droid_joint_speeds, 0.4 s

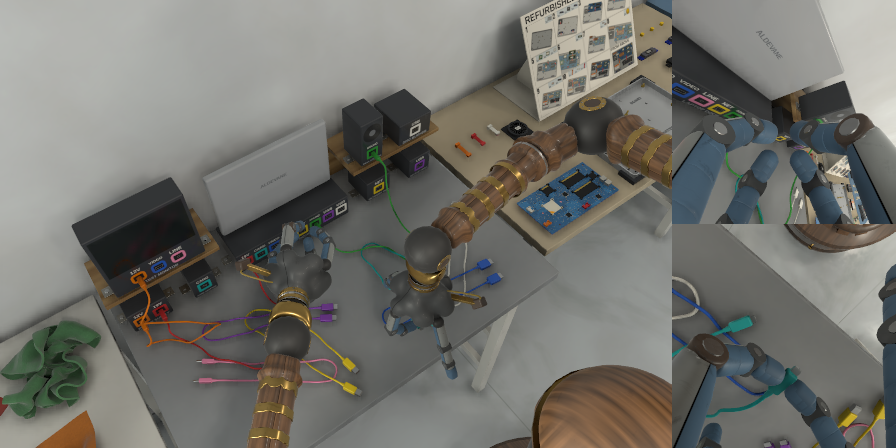R joints 15 74 -101 110 71 -86 13, 495 101 69, 0 -1 -100, 10 100 -1, 8, tips 0 -13 161, 124 0 174, 0 14 161, -118 0 177. L joints 80 62 -107 116 40 -13 -143, 747 214 199, 78 -58 -25, 38 11 92, 24, tips 0 22 179, 22 0 179, 0 -22 179, -22 0 179. Torso joints 351. Base. Camera 87 520 1184, 52 -31 -80, -56 -83 -5

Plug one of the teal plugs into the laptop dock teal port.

[0.06, 0.02, 0.15, 0.04, 0.08, -0.13, 0.60, 1.00, 0.000, 0.005, -0.005, 0.000, 0.000, 0.000, 0.002, -0.010, -0.008, 0.003, 0.000, 0.000, 0.00, 0.00, 0.00, 0.00, 0.00, 0.00, 0.00, 0.87, 0.000, 0.000, 0.000, 0.000, 0.000, 0.000, 0.000, 0.000, 0.000, 0.000, 0.000, 0.000, 0.000, 0.000, 0.000, 0.000]
